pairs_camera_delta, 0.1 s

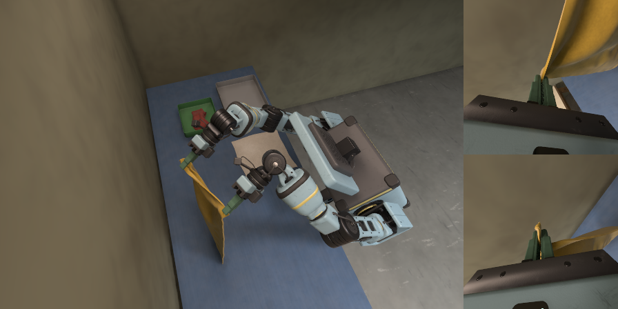R -168 39 1032, -67 73 14, 27 7 96, 4. L -13 174 907, -67 73 14, 43 23 88, 3. Base. Camera 2179, -4 -55 -83

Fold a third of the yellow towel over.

R: position x=+7 y=+10 z=+16 rotation rx=+1.1 ry=+1.7 rz=-0.6 grip=-4 | L: position x=+9 y=+1 z=+10 rotation rx=+1.1 ry=+1.5 rz=-1.0 grip=-2 | base forward=+0 left=+0 turn_left=+0.0
